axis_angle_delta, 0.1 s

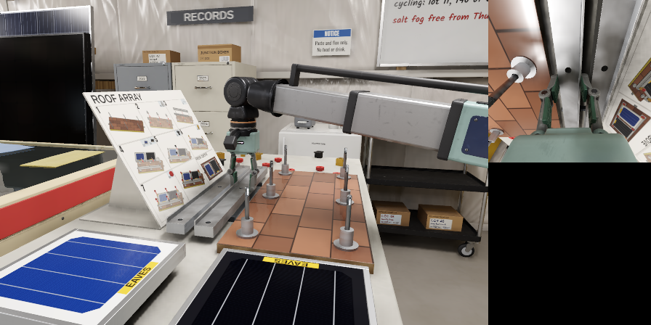R 59 743 917, 0 0 -100, -33 94 0, 36. Base. Camera -613 271 1157, 80 56 -22, 57 -82 0

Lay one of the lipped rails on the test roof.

position: 0.0 0.0 3.4; rotation: 0.38 0.93 0.02 0.1; gripper: 2.6
base: 0.0 0.0 0.0
